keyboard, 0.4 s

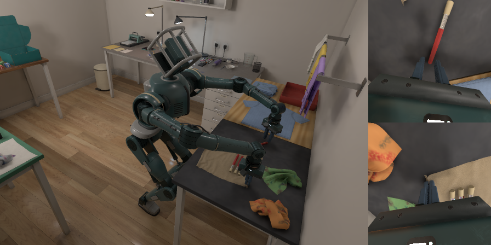R 363 810 695, 5 100 0, -86 4 51, 2. L 556 780 1014, -1 100 -1, -47 1 88, 26. Base. Camera 1592, 4 57 82, 100 -6 0

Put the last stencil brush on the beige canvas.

R> x2 L> d8 f19 w10 e3
